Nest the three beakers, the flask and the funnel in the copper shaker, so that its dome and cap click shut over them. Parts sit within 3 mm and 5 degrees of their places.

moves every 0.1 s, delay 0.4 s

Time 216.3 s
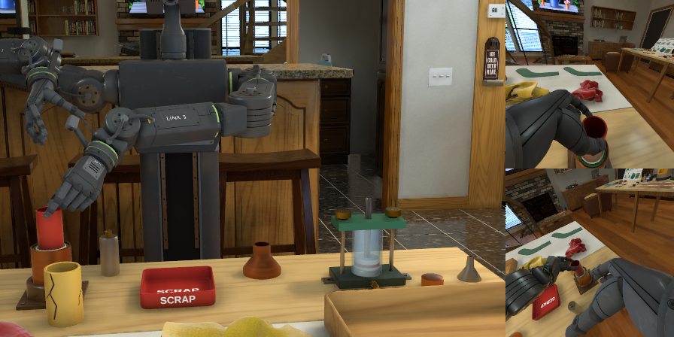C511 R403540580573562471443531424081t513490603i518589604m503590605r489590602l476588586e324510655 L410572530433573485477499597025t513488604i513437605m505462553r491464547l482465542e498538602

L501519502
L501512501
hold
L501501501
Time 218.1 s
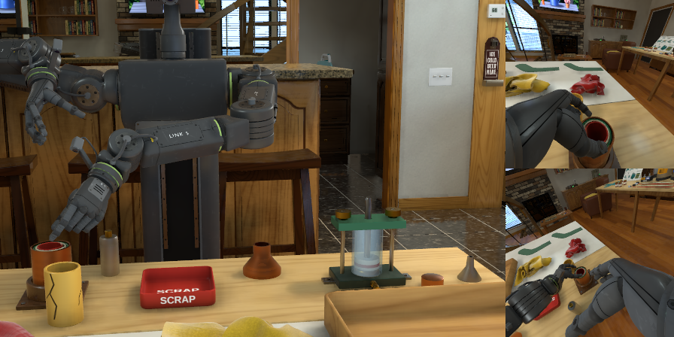C511 R403540580573562471443531424081t513490603i518589604m503590605r489590602l476588586e324510655 L412581533434573485477499597034t513493605i513431605m505463555r491465548l481465544e499543602

L533511545500500501500l501501502e541511514
L525509534
L515507521r500500502l500500501
L507503510500501500500
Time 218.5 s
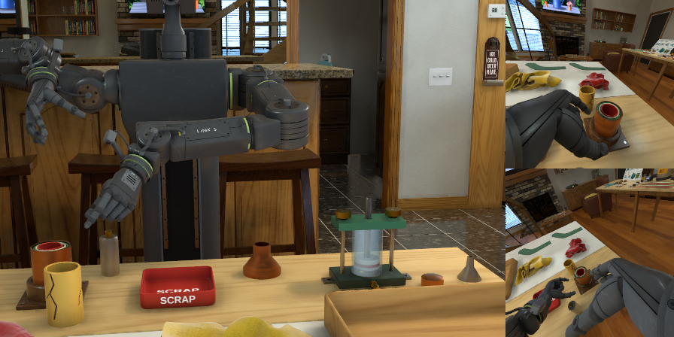C511 R403540580573562471443531423081t513490603i518589604m503590605r489590602l476588586e324510655 L424581550432572484477500597036t513494604i513428605m505463561r491466552l482467547e518544604

Ll500500501
Lr500500501
hold
hold
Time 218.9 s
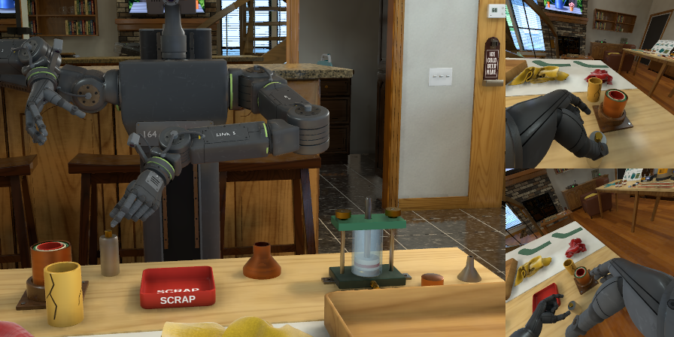C511 R403540580573562471443531423081t513490603i518589604m503590605r489590602l476588586e324510655 L432584560432571484477500597036t513494604i513428605m505464563r491466554l482468549e529547608

L497507500t500495500i500506500
L494514499t500489500i500511500
L493518499t500488500i500512500
L495517500t500489500i500505500
L498511501t500497500i500505500
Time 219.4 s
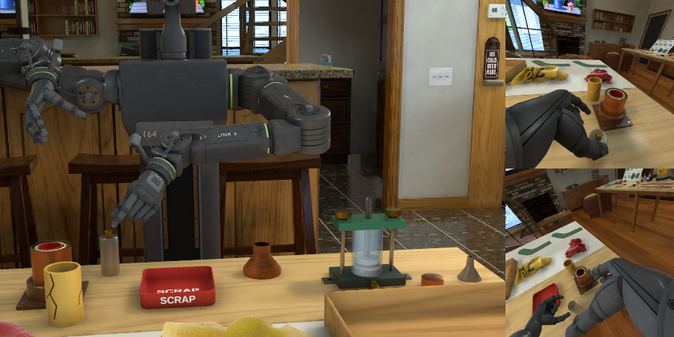C511 R403540580573562471443531424081t513490603i518589604m503590605r489590602l476588586e324510655 L432584560432571484478500597035t513494605i513429605m505464563r492466555l482468550e530548609

Lt500498500
hold
Lt500492498i501508498m500500498r500500499l500499499
Lt500499500i500502500m499500500r501500500l500499500
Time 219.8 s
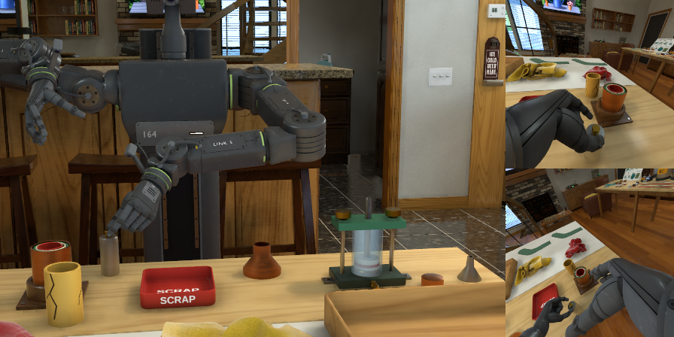C511 R403540579573562471443531424081t513490603i518589604m503590605r489590602l476588586e324510655 L430590560432571484478500597018t513482605i513439605m505464563r492466555l482468550e528551609

Lt500494499i501507499m500500499r500500499l500499500
L500499501t499498501i499502501m500500501r500500501l500500501
L499499501i500503500
L499499500t500503500i500503500
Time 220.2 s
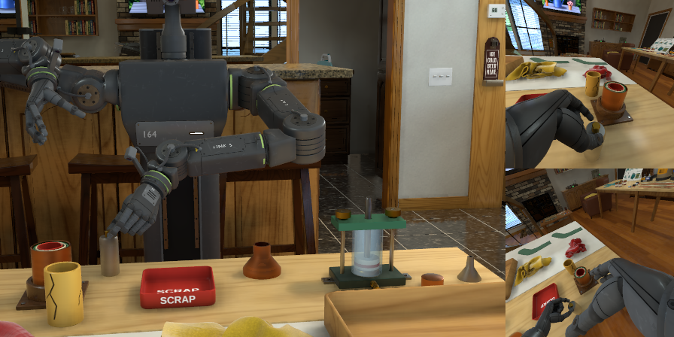C511 R403540580573562471443531424081t513490603i518589604m503590605r489590602l476588586e324510655 L430590560432571484478500597010t513477604i513445605m505464561r492466555l482467549e527552609

L499499500t500503500i500504500
Li500504500
Li500504500
Li501505500
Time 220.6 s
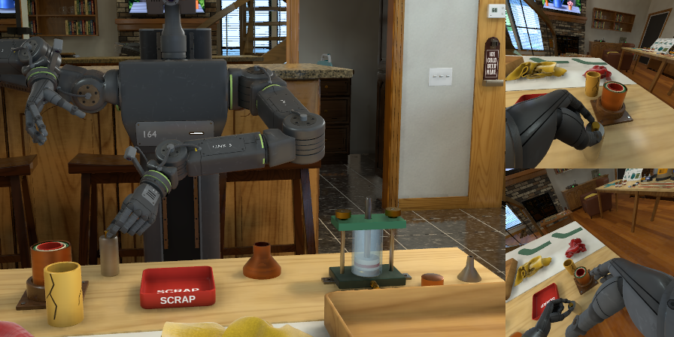C511 R403540580573562471443531424081t513490603i518589604m503590605r489590602l476588586e324510655 L429590560432571484478500597008t512476605i513448605m505464562r492466556l482467550e527552609

hold
Lt500496499i500502499
Lt501491498i501505497m500500498r500500498l501500499
L501498501i501504498m500500497l501500498
